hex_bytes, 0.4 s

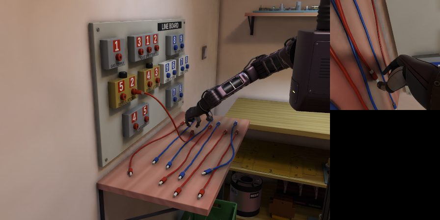R 132 506 1364, 14 87 48, -97 1 26, 12, tips 12 22 104, 13 56 106, 5 37 62, -8 34 56, -17 33 50. Base. Camera 547, 0 30 95, 100 0 0

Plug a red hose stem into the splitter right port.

8077F482E7C87B87CFDC0800800800800800800800800800800800800800800800800800800
